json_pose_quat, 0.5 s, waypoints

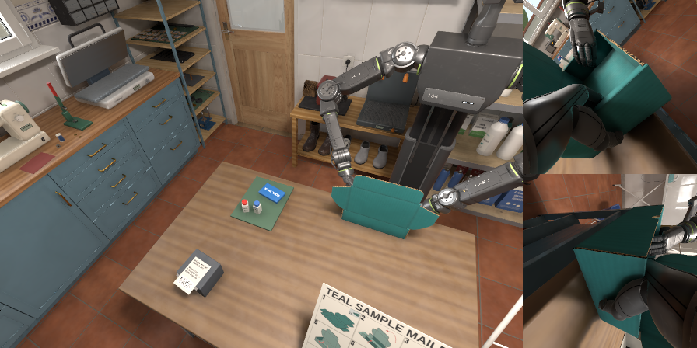R 489 -218 876, 69 -5 -72, -7 99 -13, 4, tips 13 31 104, 17 48 105, 4 47 104, -10 46 102, -23 45 92. L 466 13 875, 8 0 -100, -16 99 -1, 25, tips 13 -23 104, 18 -61 105, 4 -62 105, -10 -64 102, -23 -60 92. Base. Camera 1258 -70 1832, -55 -43 -71, -53 84 -9
{"right": {"position": [0.489, -0.218, 0.876], "rotation": [0.371, -0.057, 0.926, -0.048], "gripper": 0.004, "thumb": [0.013, 0.031, 0.104], "index": [0.017, 0.048, 0.105], "middle": [0.004, 0.047, 0.104], "ring": [-0.010, 0.046, 0.102], "little": [-0.023, 0.045, 0.092]}, "left": {"position": [0.466, 0.013, 0.875], "rotation": [0.039, -0.078, 0.996, -0.003], "gripper": 0.025, "thumb": [0.013, -0.023, 0.104], "index": [0.018, -0.061, 0.105], "middle": [0.004, -0.062, 0.105], "ring": [-0.010, -0.064, 0.102], "little": [-0.023, -0.060, 0.092]}, "base": [0.000, 0.000, 0.000]}

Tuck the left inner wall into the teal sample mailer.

{"right": {"position": [0.487, -0.217, 0.865], "rotation": [0.380, -0.060, 0.922, -0.046], "gripper": 0.000, "thumb": [0.016, 0.058, 0.091], "index": [0.016, 0.035, 0.099], "middle": [0.004, 0.042, 0.102], "ring": [-0.010, 0.043, 0.100], "little": [-0.023, 0.046, 0.091]}, "left": {"position": [0.466, 0.017, 0.876], "rotation": [0.037, -0.078, 0.996, 0.003], "gripper": 0.007, "thumb": [0.014, -0.038, 0.099], "index": [0.017, -0.045, 0.101], "middle": [0.004, -0.054, 0.103], "ring": [-0.010, -0.062, 0.102], "little": [-0.023, -0.056, 0.092]}}
